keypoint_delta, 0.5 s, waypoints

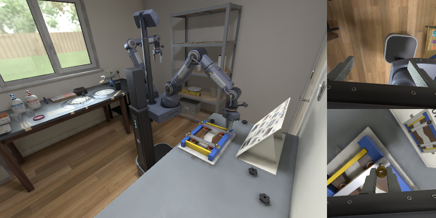R 381 543 788, 0 100 0, 25 0 -97, 19. L -77 239 1685, 0 100 0, 63 0 -78, 110. Base. Camera 653, -3 44 90, 100 6 0

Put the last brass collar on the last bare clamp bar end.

R499506500505499480496499518 L500500500 B500500500
